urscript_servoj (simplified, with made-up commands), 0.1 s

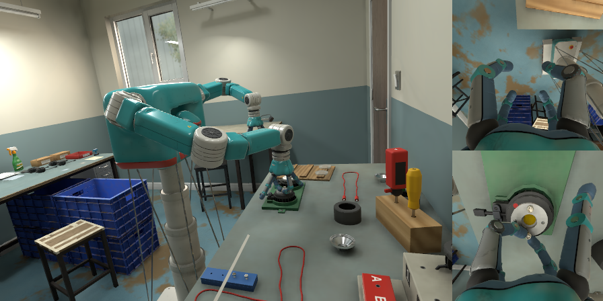R joints 63 23 -63 74 -112 88 -75, 484 -88 56, -5 2 -100, 69 -72 -5, 6, tips 0 -10 111, 90 0 114, 0 9 111, -90 0 114. L joints 39 95 -52 130 -94 74 -2, 310 401 152, -1 0 -100, 65 -76 -1, 64, tips 0 39 123, 39 0 123, 0 -38 123, -39 0 123. Torso joints 513. Base. Camera 605 -1033 453, -31 93 -23, 95 28 -13
right: servoj([1.0910, 0.4012, -1.1045, 1.2952, -1.9561, 1.5429, -1.3126])
right: rq_move(243)
right: set_thumb([0.000, -0.010, 0.111])
right: set_index([0.090, 0.000, 0.114])
right: set_middle([0.000, 0.009, 0.111])
right: set_ring([-0.090, 0.000, 0.114])
left: servoj([0.6782, 1.6583, -0.9048, 2.2735, -1.6326, 1.2898, -0.0328])
left: rq_move(126)
left: set_thumb([0.000, 0.039, 0.123])
left: set_index([0.039, 0.000, 0.123])
left: set_middle([0.000, -0.038, 0.123])
left: set_ring([-0.039, 0.000, 0.123])
set_torso([0.513])
set_base([0.000, 0.000, 0.0000])

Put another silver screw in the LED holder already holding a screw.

right: servoj([1.0905, 0.4020, -1.1051, 1.2965, -1.9571, 1.5424, -1.3124])
right: rq_move(247)
right: set_thumb([0.000, -0.010, 0.110])
right: set_index([0.093, 0.000, 0.111])
right: set_middle([0.000, 0.008, 0.110])
right: set_ring([-0.093, 0.000, 0.111])
left: rq_move(125)
left: set_thumb([0.000, 0.038, 0.123])
left: set_ring([-0.040, 0.000, 0.123])
